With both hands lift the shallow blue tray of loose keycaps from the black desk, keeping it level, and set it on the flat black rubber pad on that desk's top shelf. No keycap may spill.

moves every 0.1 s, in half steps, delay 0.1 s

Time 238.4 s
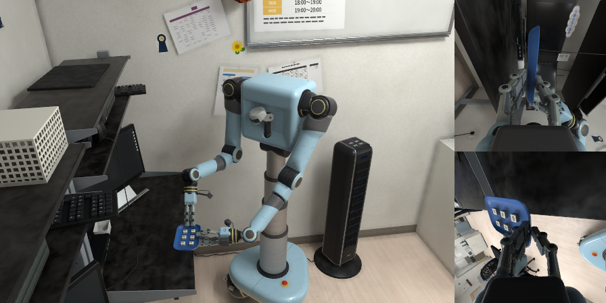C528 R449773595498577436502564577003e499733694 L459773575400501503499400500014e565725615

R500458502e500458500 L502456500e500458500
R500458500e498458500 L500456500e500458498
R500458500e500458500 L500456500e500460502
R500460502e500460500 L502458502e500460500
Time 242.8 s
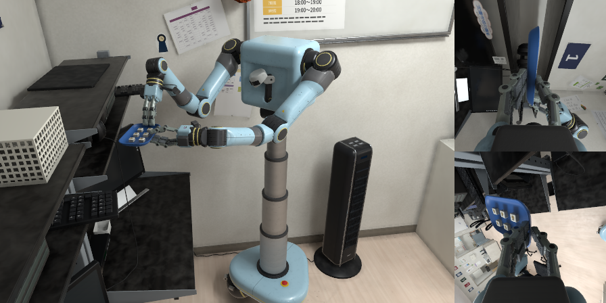C528 R422635575489577437514564576003e462650652 L429635554401501516499400500014e542656597

R465406497498494500500 L462404492
R452414501498494500500 L451412495500496502500
R442422503500492500500 L441422499502494502500
R432442508 L432442502
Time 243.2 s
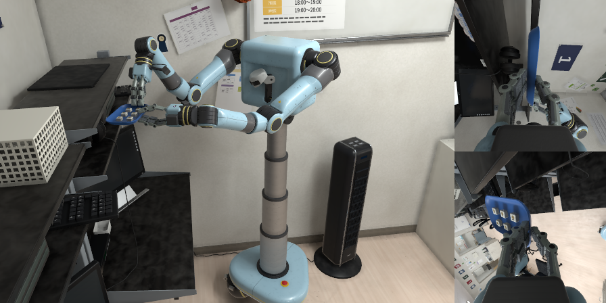C528 R414615573490576436512565575003e452632649 L422615553401500515500400500015e535642593

R433464510500494502500 L430464504502494500500
R443488511502494502500 L440488505502494500500
R457502509504494499500 L456504503502494500500
R479510505506494499500 L478514499
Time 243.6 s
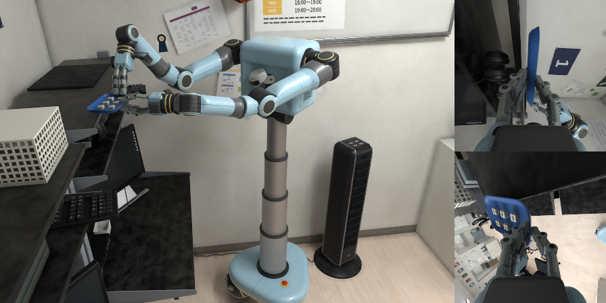C528 R400607574492577437511563577003e445617652 L407607554401500513500400499015e529623591

R496512503508496501500 L493516497504496499500
R504512501506496501500 L501516496
R506512501504496499500 L503512495
hold
